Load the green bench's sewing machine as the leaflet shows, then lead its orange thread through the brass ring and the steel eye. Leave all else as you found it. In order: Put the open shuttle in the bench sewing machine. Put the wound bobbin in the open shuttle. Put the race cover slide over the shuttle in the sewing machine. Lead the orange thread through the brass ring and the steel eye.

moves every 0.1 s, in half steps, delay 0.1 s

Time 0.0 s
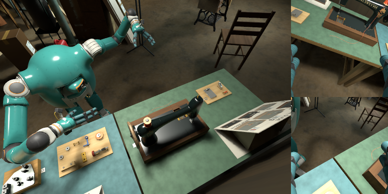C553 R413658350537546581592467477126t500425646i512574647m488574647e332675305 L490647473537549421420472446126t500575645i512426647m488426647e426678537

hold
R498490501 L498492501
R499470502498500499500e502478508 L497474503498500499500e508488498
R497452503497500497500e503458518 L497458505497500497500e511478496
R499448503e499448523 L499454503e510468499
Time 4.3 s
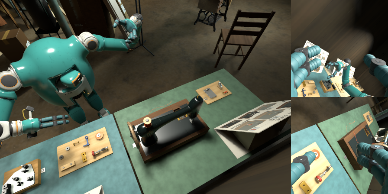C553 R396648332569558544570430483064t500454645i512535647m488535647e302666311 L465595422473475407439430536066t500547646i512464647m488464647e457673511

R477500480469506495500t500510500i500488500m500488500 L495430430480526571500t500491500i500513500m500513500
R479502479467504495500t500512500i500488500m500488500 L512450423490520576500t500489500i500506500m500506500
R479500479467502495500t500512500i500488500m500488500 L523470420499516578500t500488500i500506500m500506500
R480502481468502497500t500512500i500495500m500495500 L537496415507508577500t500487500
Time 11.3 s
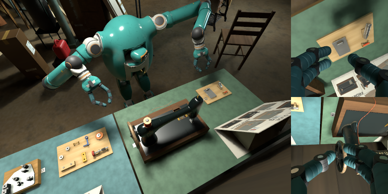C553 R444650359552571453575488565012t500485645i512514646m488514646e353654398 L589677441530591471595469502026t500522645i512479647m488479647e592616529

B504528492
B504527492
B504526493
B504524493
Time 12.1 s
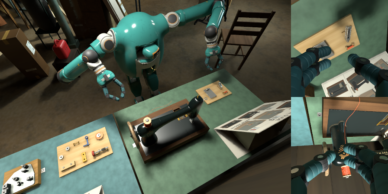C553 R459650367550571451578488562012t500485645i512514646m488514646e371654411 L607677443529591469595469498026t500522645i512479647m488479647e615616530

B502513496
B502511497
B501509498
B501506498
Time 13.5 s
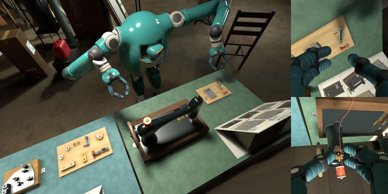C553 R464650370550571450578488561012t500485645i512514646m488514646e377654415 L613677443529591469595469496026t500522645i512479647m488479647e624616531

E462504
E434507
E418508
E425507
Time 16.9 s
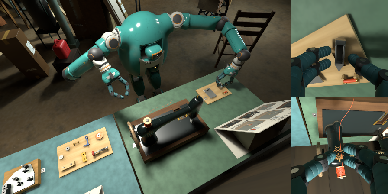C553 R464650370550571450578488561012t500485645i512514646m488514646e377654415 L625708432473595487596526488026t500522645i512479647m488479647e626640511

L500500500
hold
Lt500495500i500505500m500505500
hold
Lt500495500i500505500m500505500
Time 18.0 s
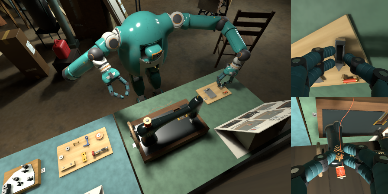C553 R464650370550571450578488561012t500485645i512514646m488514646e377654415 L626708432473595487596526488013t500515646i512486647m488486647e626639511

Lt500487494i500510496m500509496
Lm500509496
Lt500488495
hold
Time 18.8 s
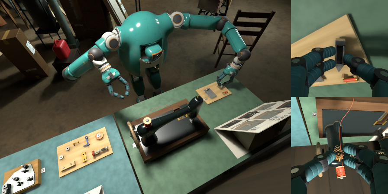C553 R464650370550571450578488561012t500485645i512514646m488514646e377654415 L626707432473595487596526489011t500514645i512486646m488487646e627639511

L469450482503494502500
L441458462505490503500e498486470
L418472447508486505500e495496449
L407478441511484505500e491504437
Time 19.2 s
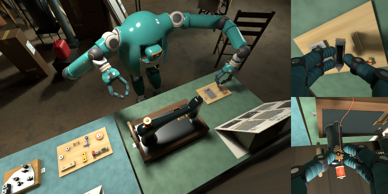C553 R464650370550571450578488561012t500485645i512514646m488514646e377653415 L616698426472595488596528495011t500514645i512486646m488487646e626636508

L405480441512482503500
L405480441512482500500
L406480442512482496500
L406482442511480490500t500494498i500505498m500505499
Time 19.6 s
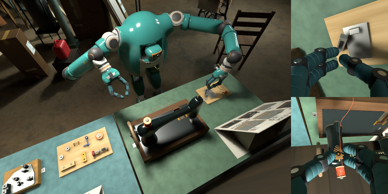C553 R464650370550571450579488561012t500485645i512514646m488514646e377653415 L595693413473596493596528510000t500505641i512493644m488493643e623637493

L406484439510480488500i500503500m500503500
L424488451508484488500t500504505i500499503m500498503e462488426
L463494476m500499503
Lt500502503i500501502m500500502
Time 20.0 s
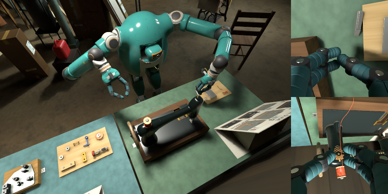C553 R464650369550571450579488561012t500485645i512514646m488514646e377653415 L578690401482598496595518524000t500506643i512494645m488493645e615636474

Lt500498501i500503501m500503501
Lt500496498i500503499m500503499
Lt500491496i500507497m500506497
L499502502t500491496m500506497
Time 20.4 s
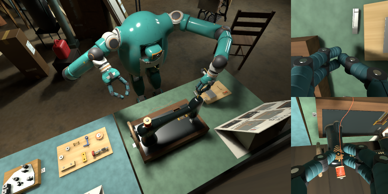C553 R464650370550571450578488561012t500485645i512514646m488514646e377654415 L578690402482598496595518524000t500505645i512495646m488495646e615636474

L500508512500498496500t500500499i500499499m500499499
L499516521503496492500t500512501i500489500m500489501
L498524529503496488500t500518501i500484500m500484501
L498530537504494483500i500485501
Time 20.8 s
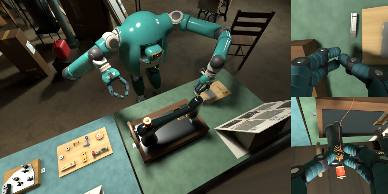C553 R464650370550571450578488561012t500485645i512514646m488514646e377654415 L578693405486599497596514526002t500510645i512491646m488491646e616636475

L498534537504494483500
L496534533504494486500m500496500
L495534526504496491500
L497532519503498495500
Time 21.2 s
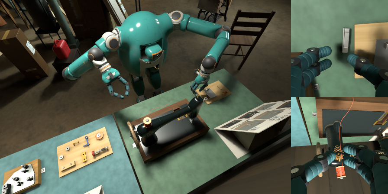C553 R464650370550571450578488561012t500485645i512514646m488514646e377654415 L578700412498600499595502530025t500522645i512479646m488480646e617637477

L497524512
L497516508501500498500
L498508503
hold
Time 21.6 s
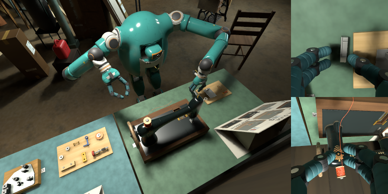C553 R464650370550571450578488561012t500485645i512514646m488514646e377654415 L577705415500600500595500531026t500522645i512479646m488479646e617640478

hold
L503510499499498502500
L506518499
L506522499
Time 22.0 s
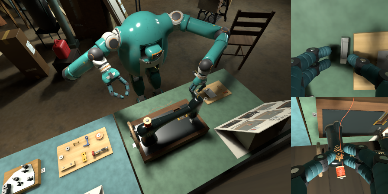C553 R464650370550571450578488561012t500485645i512514646m488514646e377654415 L578706415499600500595501532026t500522645i512479646m488479646e617640478

L503524499
L500518500
L498510499498500499500
L496504500
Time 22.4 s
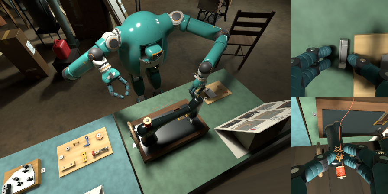C553 R464650370550571450578488561012t500485645i512514646m488514646e377654415 L578710415500600500595500532026t500522645i512479646m488479646e617643478

L494502498
L491498496
L489496495
L488496497
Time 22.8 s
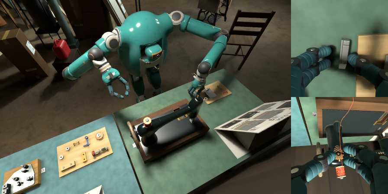C553 R464650370550571450578488561012t500485645i512514646m488514646e377654415 L576711414500600499595500532026t500522645i512479646m488479646e616643477

L488496497
L489496495
L491496496
L494498498
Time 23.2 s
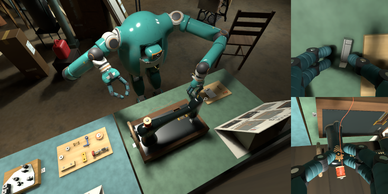C553 R464650370550571450578488561012t500485645i512514646m488514646e377654415 L574710413500600499595500532026t500522645i512479646m488479646e615643476

hold
hold
L506498506500504500500
L511496509502508501500
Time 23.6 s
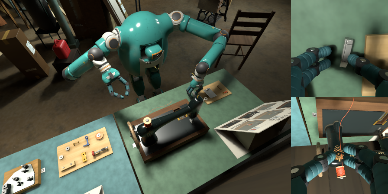C553 R464650370550571450578488561012t500485645i512514646m488514646e377654415 L573709413500600499595500531026t500522645i512479646m488479646e615643475

L519494507502510501500
L523494505500510500500
L523498505500510500500
L518502505500508500500
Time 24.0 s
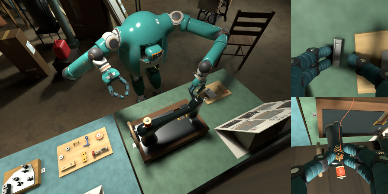C553 R464650370550571450578488561012t500485645i512514646m488514646e377654415 L578708415500600500597500524026t500522645i512479646m488479646e617642478

L511504502
L504504500500502500500
L503506499
hold
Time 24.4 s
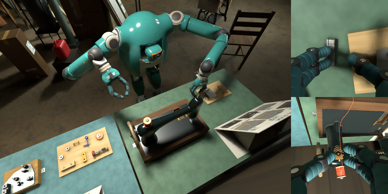C553 R464650370550571450578488561012t500485645i512514646m488514646e377654415 L580709415499600500598501521026t500522645i512479646m488479646e618642479

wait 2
L497504501
L496504500
L494504498
L493504500i500499501m500499501e497494493
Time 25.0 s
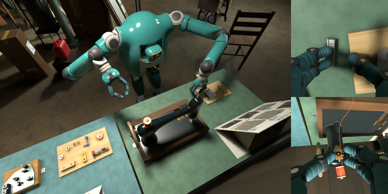C553 R464650370550571450578488561012t500485645i512514646m488514646e377654415 L579709415499600500598501521025t500522645i512480646m488480646e617642479

L493504500
L494506498
L496506500501500498500
L496506500
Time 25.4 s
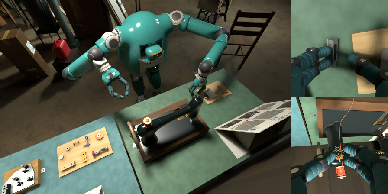C553 R464650370550571450578488561012t500485645i512514646m488514646e377654415 L578709415499600500598501521026t500522645i512479647m488478647e617641478

L493506500
L493506500
L492504497
L491500496
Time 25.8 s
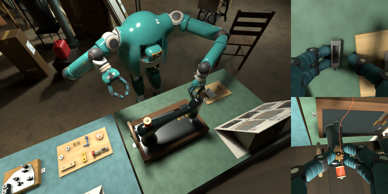C553 R464650370550571450578488561012t500485645i512514646m488514646e377654415 L577711415500600500598500521026t500522645i512478647m488478647e616642477

L489500498
L491500499
L494500498
hold
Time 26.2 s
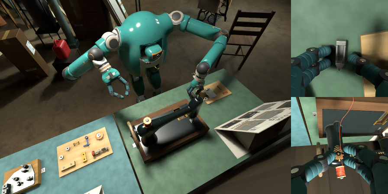C553 R464650370550571450578488561012t500485645i512514646m488514646e377654415 L575711414500600500598500521026t500522645i512479647m488478647e616642476

hold
hold
L503504499
L504506500
L504508500
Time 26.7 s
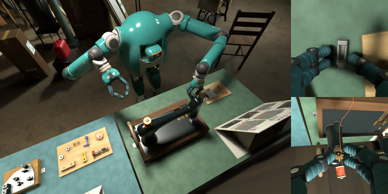C553 R464650370550571450578488561012t500485645i512514646m488514646e377654415 L574711414500600500598500521026t500522645i512479647m488478647e615643476

L504506500
L503504499
hold
hold
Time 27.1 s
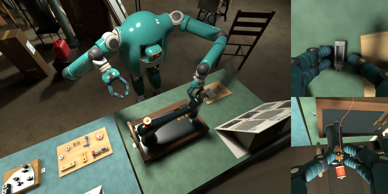C553 R464650370550571450578488561012t500485645i512514646m488514646e377654415 L575712414500600500598500521026t500522645i512479647m488478647e616643476

hold
Lt500496501i500506500m500506500
hold
Lt500495500i500506499m500506499
Lt500494500i500506500m500506500
Lt500494500i500506500m500506500
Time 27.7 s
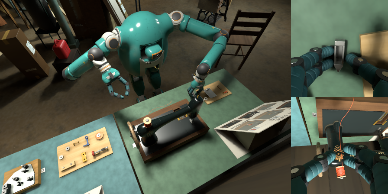C553 R464650370550571450578488561012t500485645i512514646m488514646e377654415 L575712414500600500598500521017t500518646i512484647m488484647e616643476

Lt500497500i500505500m500505500
Lt500495497i500503498m500503498
L500502500t500490495i500506496m500507496
Lt500486493i500509495m500509495
